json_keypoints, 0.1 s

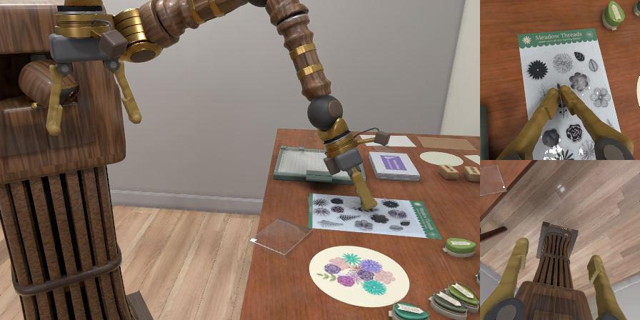R 425 54 249, 0 0 -100, 0 -100 0, 100. L 504 563 17, 45 26 -86, 78 -58 24, 2. Camera 1028 -42 412, -81 46 -37, 49 87 0
{"right": {"points": [424.7, 54.4, 368.6, 424.7, 114.3, 248.6, 424.6, -5.7, 248.6]}, "left": {"points": [450.0, 532.0, 120.2, 512.2, 556.7, 20.0, 495.1, 569.3, 14.9]}}

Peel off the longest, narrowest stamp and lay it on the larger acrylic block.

{"right": {"points": [425.3, 55.1, 368.3, 425.4, 115.0, 248.2, 425.3, -5.0, 248.3]}, "left": {"points": [446.1, 535.9, 113.8, 511.7, 557.4, 15.2, 496.2, 568.8, 9.4]}}
